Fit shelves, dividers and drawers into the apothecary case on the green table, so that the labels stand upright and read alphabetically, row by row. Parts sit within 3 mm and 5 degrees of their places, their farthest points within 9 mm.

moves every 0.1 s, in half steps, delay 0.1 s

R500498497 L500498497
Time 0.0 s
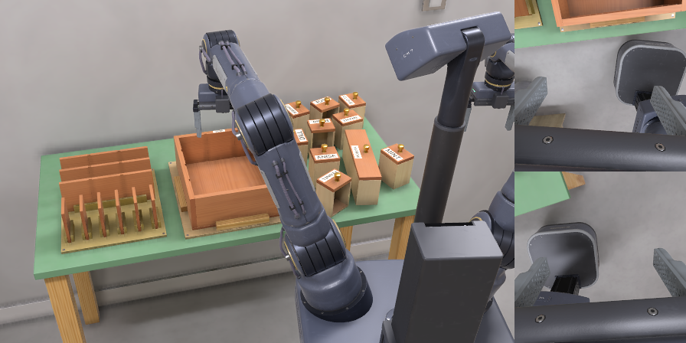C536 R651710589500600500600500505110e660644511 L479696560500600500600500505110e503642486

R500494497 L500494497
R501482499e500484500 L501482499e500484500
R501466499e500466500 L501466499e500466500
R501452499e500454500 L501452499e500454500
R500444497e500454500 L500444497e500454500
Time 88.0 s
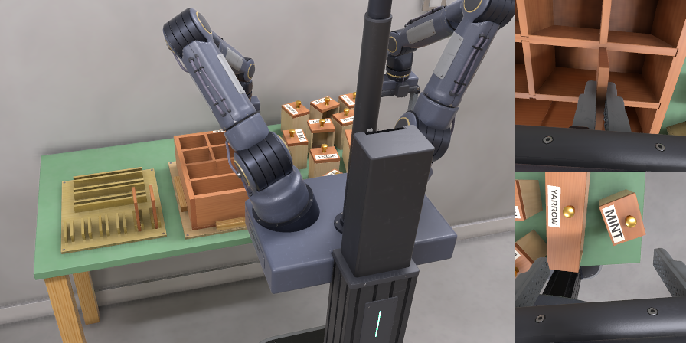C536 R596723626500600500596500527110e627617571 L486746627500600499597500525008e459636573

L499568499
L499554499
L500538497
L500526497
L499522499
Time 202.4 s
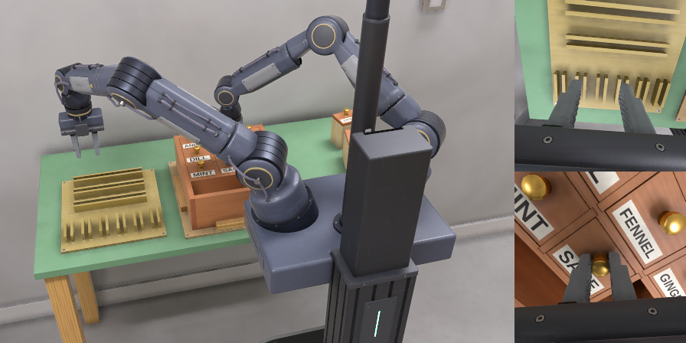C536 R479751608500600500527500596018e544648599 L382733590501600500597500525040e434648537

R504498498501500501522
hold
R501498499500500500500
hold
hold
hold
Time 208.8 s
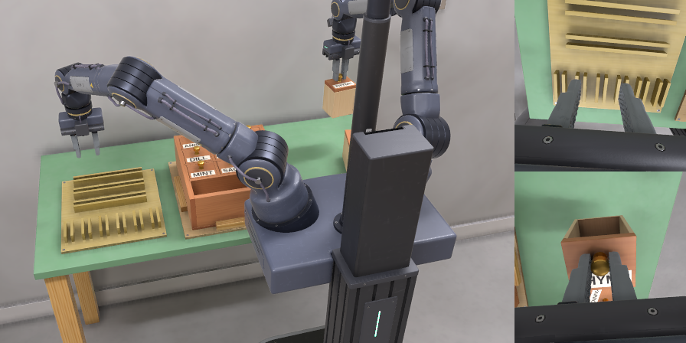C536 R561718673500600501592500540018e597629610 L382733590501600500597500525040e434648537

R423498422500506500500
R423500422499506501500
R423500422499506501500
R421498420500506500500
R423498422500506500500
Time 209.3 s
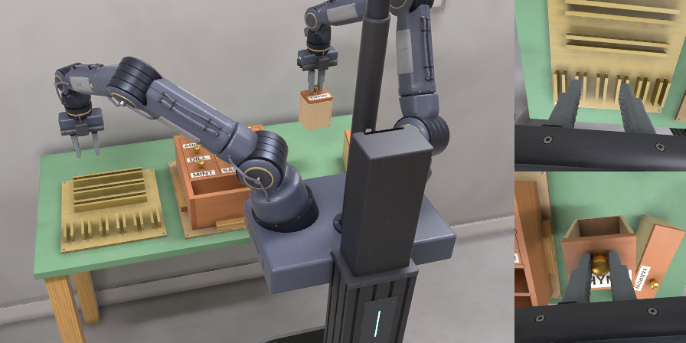C536 R541717653500600501594500534018e590624602 L382733590501600500597500525040e434648537

R423498422
R424500423500504500500
R424498423500506500500
R423498422499506501500
R426498424499506501500
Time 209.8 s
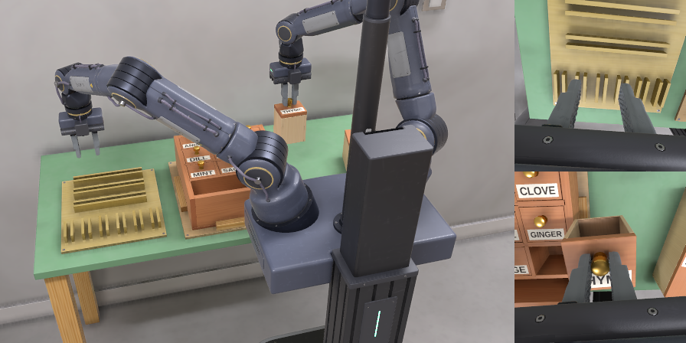C536 R520717633501600501595499530018e580623595 L382733590500600500597500525040e434648537

R430504429500506500500
R437508435500504500500
R455516452
R472518468500502503500
R490514485
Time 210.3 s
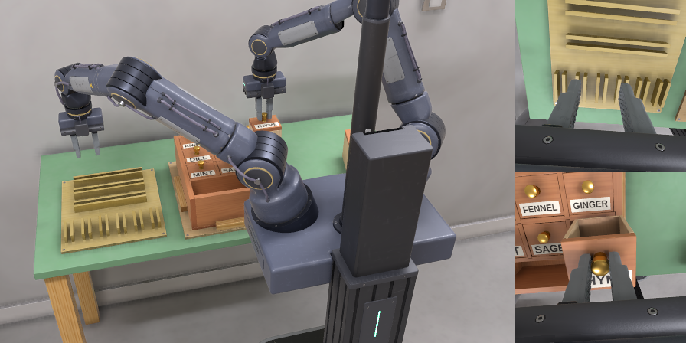C536 R503719615501600500597499526018e568625590 L382733590501600500597500525040e434648537

hold
hold
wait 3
R503498500
hold
R503498500
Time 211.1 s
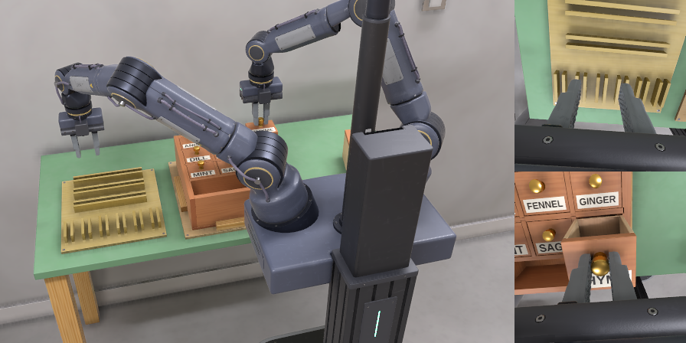C536 R501721614500600501597500525018e567625590 L382733590501600500597500525040e434648537

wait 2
R503508497
R503518497
R504522498
R504518498
R504514498
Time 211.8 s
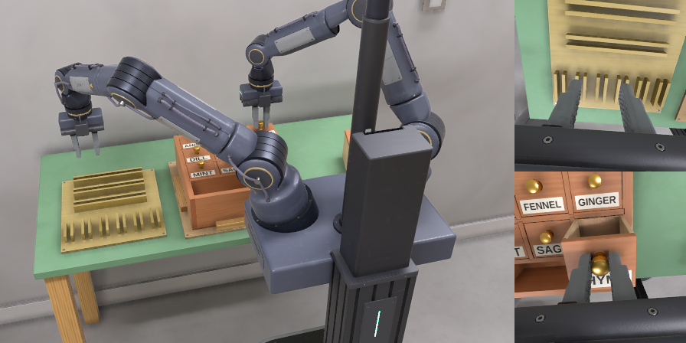C536 R501724614500600501597500525018e565626590 L382733590501600500597500525040e434648537

R501512499
R501508499
hold
hold
hold
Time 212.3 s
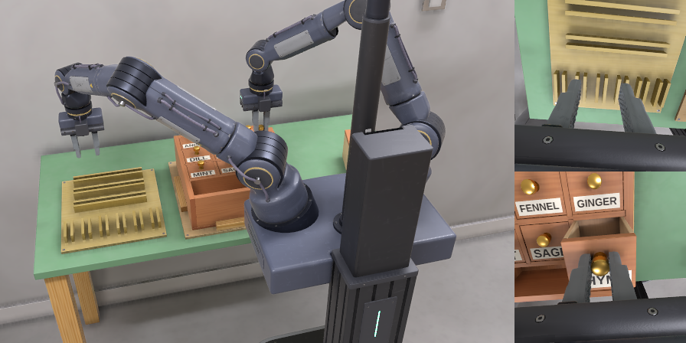C536 R501727614500600501597500525018e564627591 L382733590501600500597500525040e434648537

R503518497
R503540497
R501558499
R501564499
R501566499
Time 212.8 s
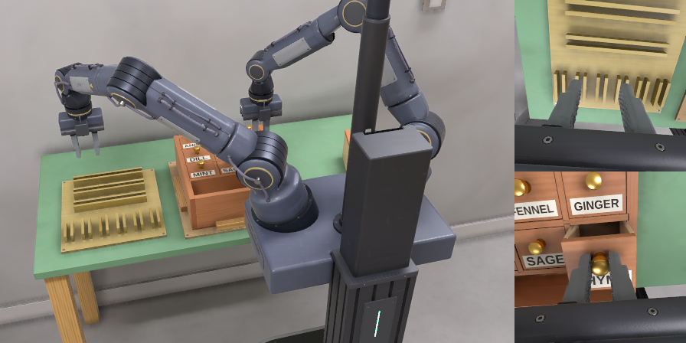C536 R501737614500600501597500525018e561629592 L382733590501600500597500525040e434648537

R503562500
R503548500
R503532500
R501520499
R503516497
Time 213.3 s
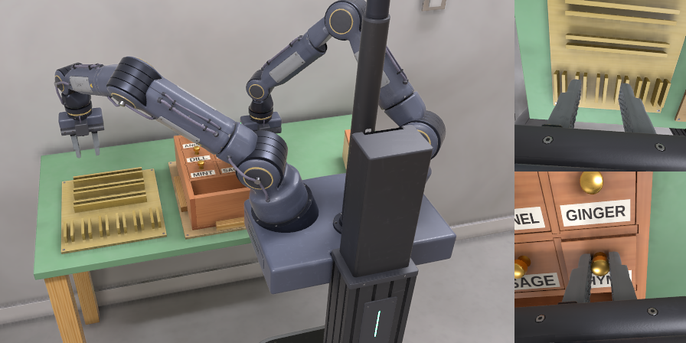C536 R501750614500600501597500525018e554635595 L382733590501600500597500525040e434648537

R501510499
R503504500
hold
R504504498500500500500
R503498500
hold
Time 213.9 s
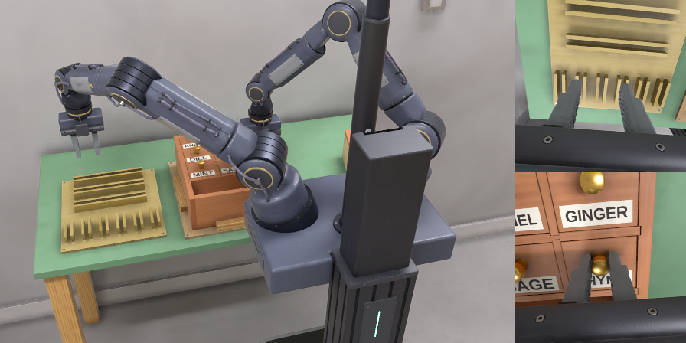C536 R501751614500600501597500525018e553636595 L382733590501600500597500525040e434648537

hold
hold
R501498499500500500522
hold
hold
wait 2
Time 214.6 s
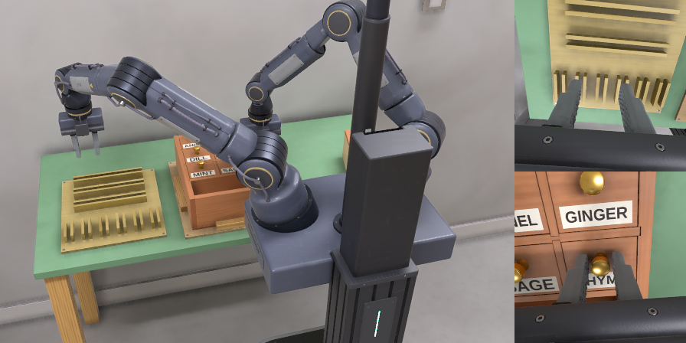C536 R501751614500600500597500525032e553636595 L382733590501600500597500525040e434648537

hold
hold
R504484498
R507464498
R526446502500502500500
R553440508500504500500
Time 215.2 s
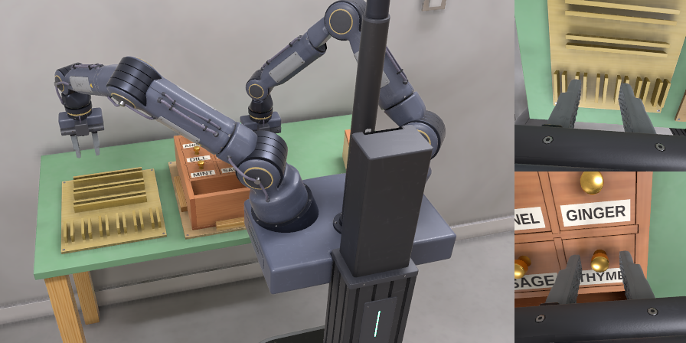C536 R501748614500600500597500525040e555634595 L382733590501600500597500525040e434648537

R584454516500506500500
R604478518500506500500
R614496519500508500500
R612502521500508500500
R612504521500508500500
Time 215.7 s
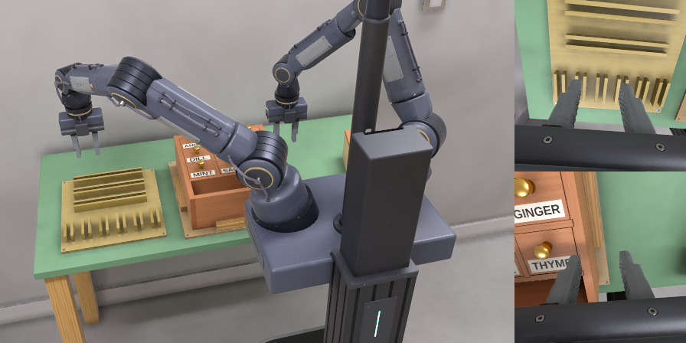C536 R522739618500600501598500520040e573625594 L382732590501600500597500525040e434648537

R614502519500508500500
R614502519499508499500
R617502522499508499500
R615504521501508499500
R614504519501508499500
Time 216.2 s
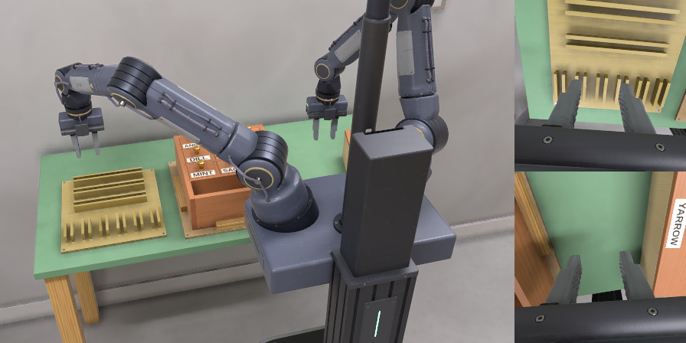C536 R551740624500600500599500513040e591620595 L382733590501600500597500525040e434648537

R611502519500508500500
R607502518500508500500
R585502514500506500500
R563502509
R533500506499502499500
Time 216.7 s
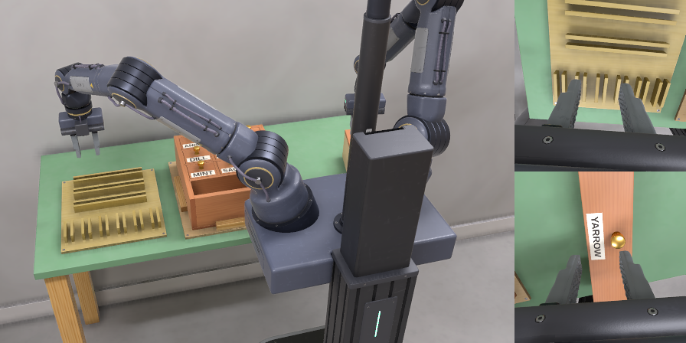C536 R578741630499600500600501506040e607619592 L382732590501600500597500525040e434648537

R514500502
R503498500501502499500
R501498499
hold
hold
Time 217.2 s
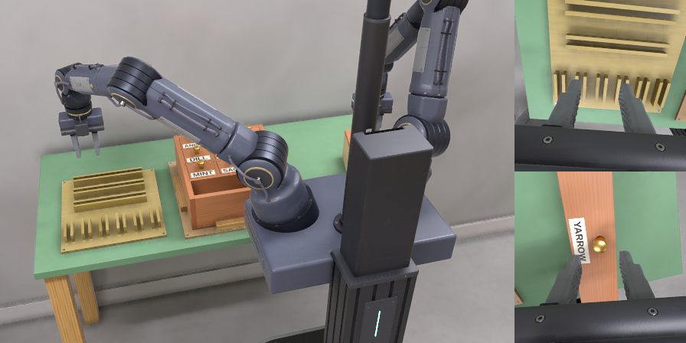C536 R582741631500600500600500505040e608619592 L382733590501600500597500525040e434648537

R501514499
R501532499
R501546499
R501548499
R503544497
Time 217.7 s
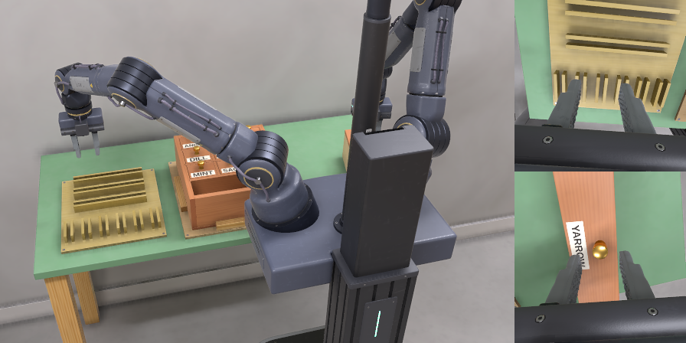C536 R582747631500600500600500505040e605621597 L382733590501600500597500525040e434648537

R503538497
R501524499
hold
hold
R503498500500500500460
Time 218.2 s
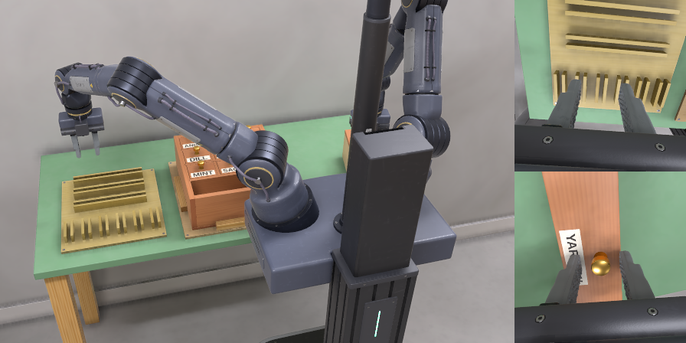C536 R582755630500600500600500505040e600625604 L382733590501600500597500525040e434648537

hold
hold
hold
hold
hold
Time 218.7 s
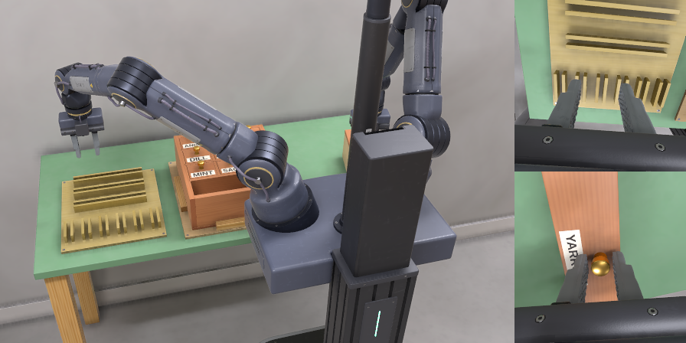C536 R582755631500600500600500505019e600625604 L382733590501600500597500525040e434648537

hold
hold
R501478499
R501454499
R501424499
R501404499
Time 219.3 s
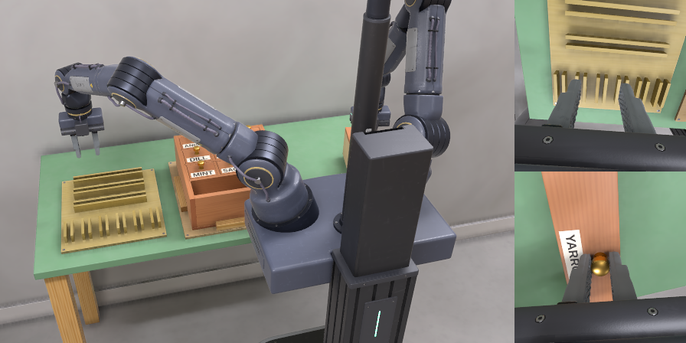C536 R582751631501600500600499505018e603623600 L382733590501600500597500525040e434648537

R501390499
R497388497501498501500
R483392495501490501500
R463402490500480500500
R436430484499466501500
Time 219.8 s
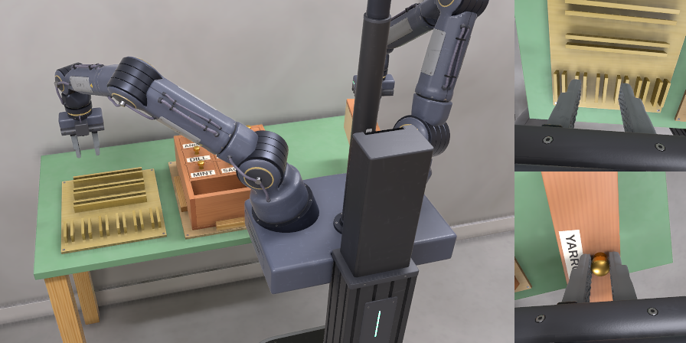C536 R581724630500600501600500508018e617616580 L382732590501600500597500525040e434648537

R412454477499456501500
R399478473500450500500
R394490472501448501500
R397498469501448501500
R399500468500446503500
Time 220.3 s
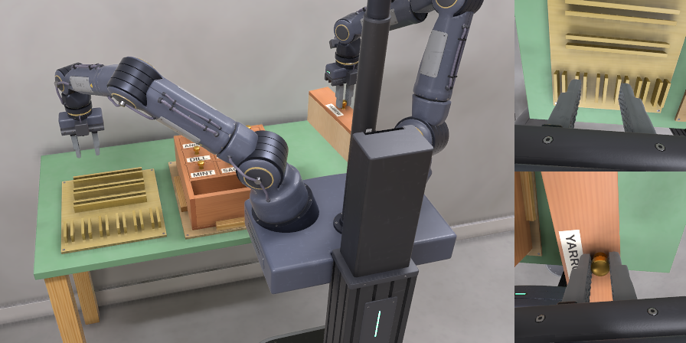C536 R558713624501600500589499545018e611616581 L382733590500600500597500525040e433648537

R397500463499446501500
R396498462500446500500
R398498459500446500500
R400498458500448503500
R402498455500448503500
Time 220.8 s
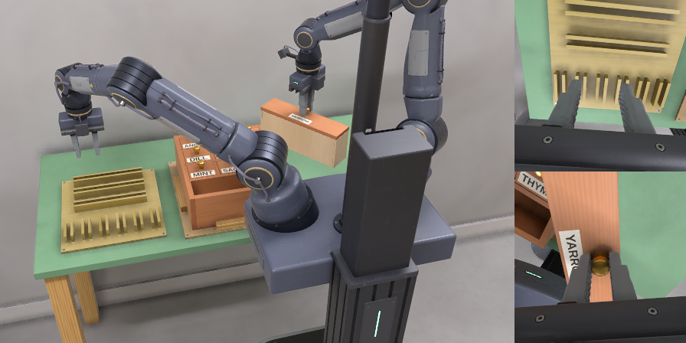C536 R531713615501600500557499582018e594617588 L382733590500600500597500525040e434648537

R405496452501448501500
R402496446500446500500
R405498446500448500500
R408500443499450501500
R412504445500452503500
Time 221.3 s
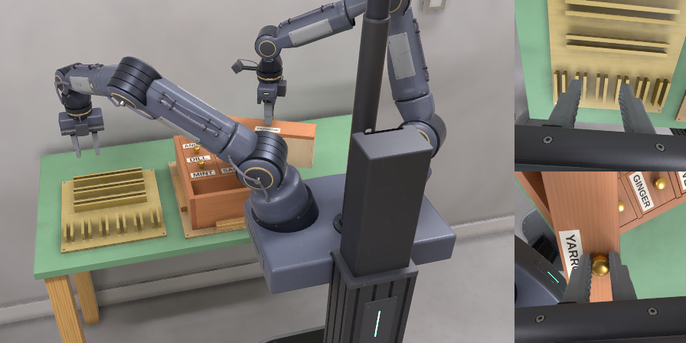C536 R504713602501600501512499599018e575622591 L382733590500600500597500525040e434648537

R422514451500456503500
R435524461500464500500
R458532474500476500500
R480532486500488500500
R496520493
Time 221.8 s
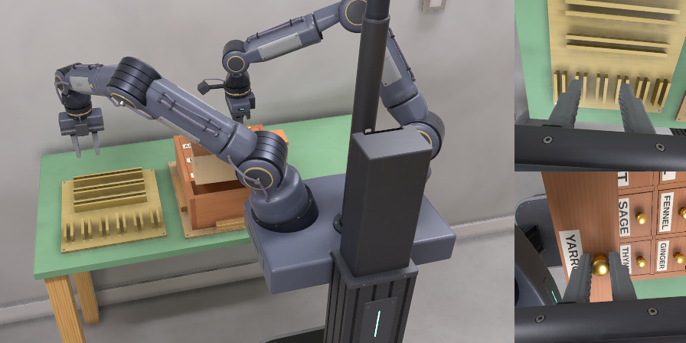C536 R485718590500600501477499597018e558630591 L382733590501600500597500525040e434648537

hold
hold
hold
R504506498
R504516498
R503520500
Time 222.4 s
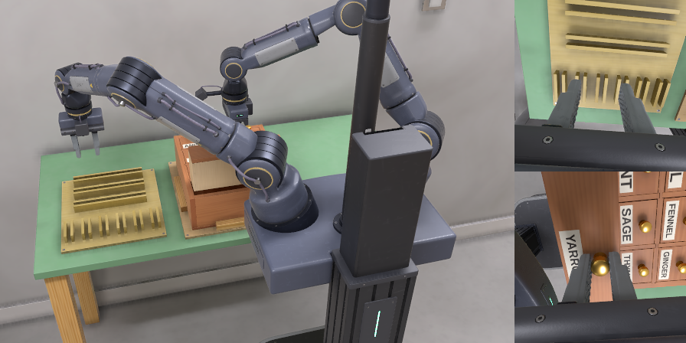C536 R484722590500600501475499597018e557631591 L382733590501600500597500525040e434648537

R501516499
R501514499
R503512497
hold
hold
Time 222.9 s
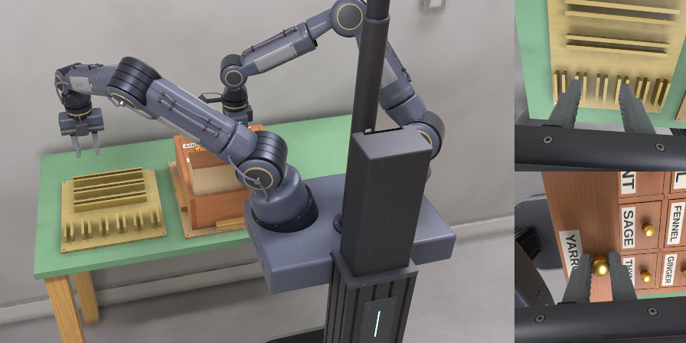C536 R484727590500600501475499597018e555633592 L382733590501600500597500525040e434648537

hold
R503518500
R503540500
R504560498
R503564497
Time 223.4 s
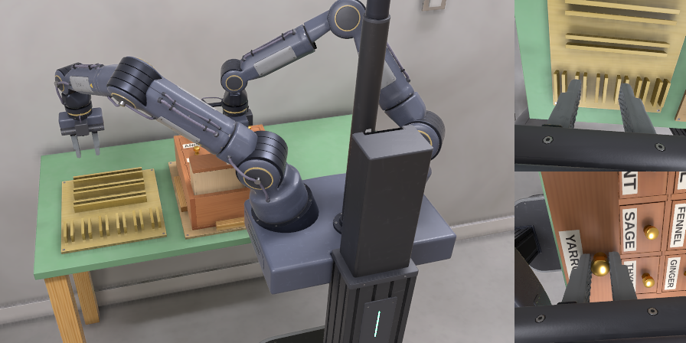C536 R484731590500600501475499597018e553634592 L382733590501600500597500525040e434648537

R504564498
R504562498500498500500
R504548498
R504532498
R504522498
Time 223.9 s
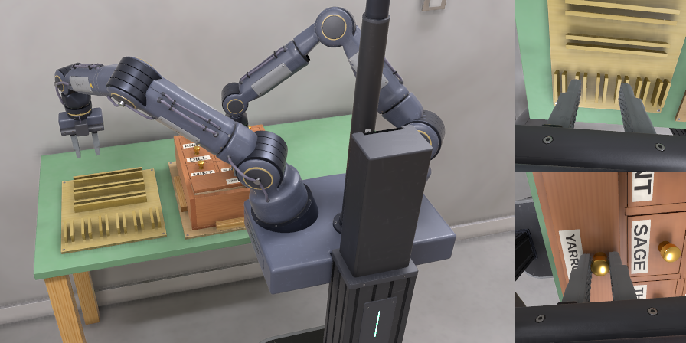C536 R484747589500600501475499597018e547641594 L382733590501600500597500525040e434648537

R503518500
hold
hold
hold
R501498499
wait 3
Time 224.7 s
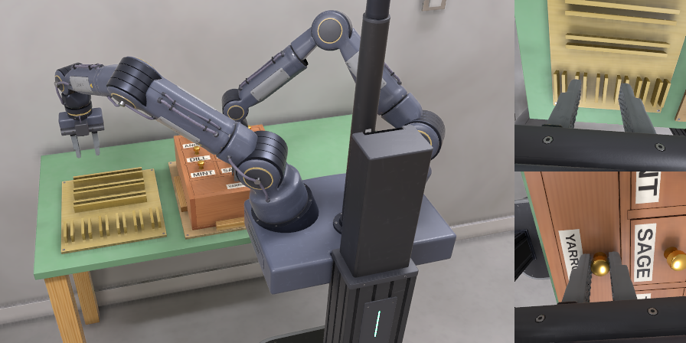C536 R484751590500600501475499597018e545642594 L382733590501600500597500525040e434648537

hold
hold
hold
hold
R501498499500500500522
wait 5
R504494498
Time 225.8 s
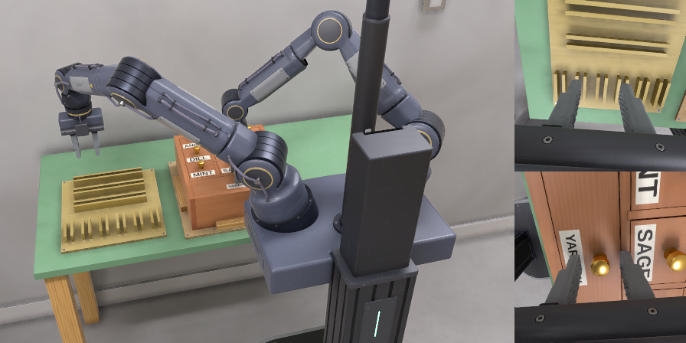C536 R484751590500600500475500597040e545643594 L382733590501600500597500525040e434648537

R504478498
R504456498
R507430501
R514410502
R530402506
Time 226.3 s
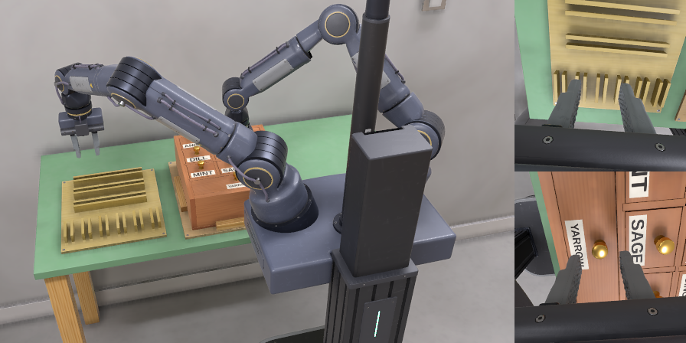C536 R485740590500600501475499597040e549638593 L382733590501600500597500525040e434648537

R543404510
R554412513
R554422513
R544440509499500499500
R530462506
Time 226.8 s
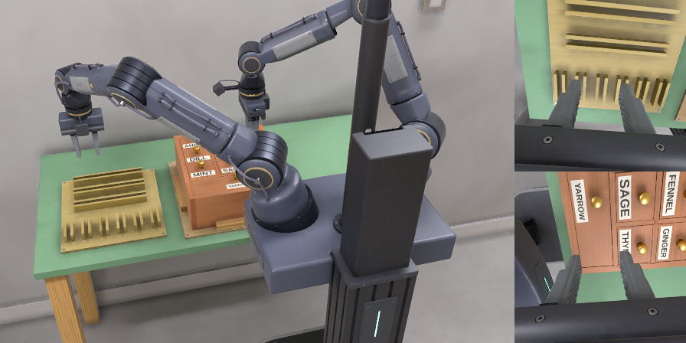C536 R496717593500600501475499597040e567626592 L382732590501600500597500525040e434648537

R517480502
hold
hold
hold
hold
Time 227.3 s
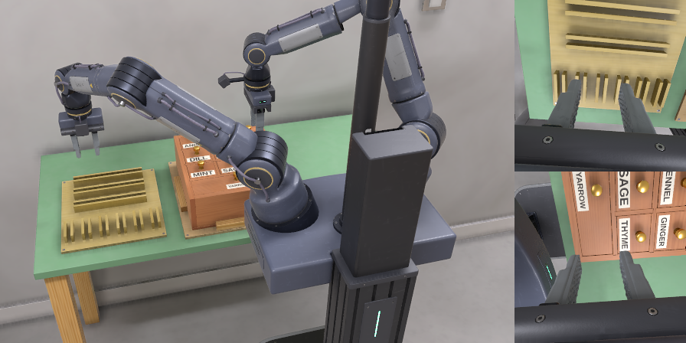C536 R499714594500600500475500597040e571624592 L382733590501600500597500525040e434648537

hold
hold
hold
hold
hold
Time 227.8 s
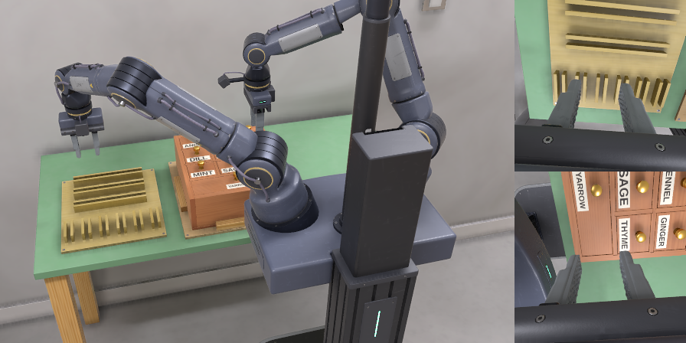C536 R499714594500600500475500597040e571624592 L382733590501600500597500525040e434648537

done
